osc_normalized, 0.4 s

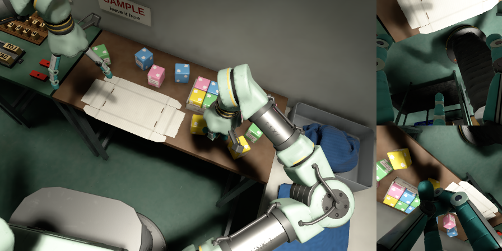R 437 -287 263, 0 0 -100, 0 100 0, 35, tips 0 30 127, -11 -13 131, 15 -26 116. L 523 125 315, 0 0 -100, 0 -100 0, 142, tips 0 82 147, 71 -41 147, -71 -41 147. Base. Camera 126 -211 907, 45 0 -90, 20 -98 9

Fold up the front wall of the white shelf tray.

[0.000, 0.008, -0.008, 0.009, 0.001, 0.028, 0.70, 0.000, -0.024, -0.017, 0.122, 0.078, -0.081, -0.155, 0.070, -0.089, -0.009, -0.010, -0.007, 0.001, -0.005, -0.007, -1.00, 0.000, -0.031, 0.000, -0.028, 0.019, 0.000, 0.028, 0.019, 0.000, 0.000, 0.000, 0.000]
